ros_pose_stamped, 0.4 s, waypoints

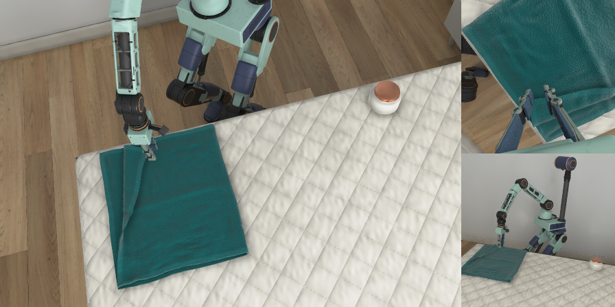R 559 77 690, 0 0 -100, 88 48 0, 28. Camera 1014 790 2039, -37 -31 -88, -52 85 -8
pose: {position: {x: 0.5593, y: 0.0769, z: 0.6897}, orientation: {x: 0.509, y: 0.861, z: 0.000, w: 0.001}}
gripper: {position: 0.0281}

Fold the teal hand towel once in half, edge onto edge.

pose: {position: {x: 0.5592, y: 0.0686, z: 0.6520}, orientation: {x: 0.507, y: 0.862, z: 0.001, w: 0.000}}
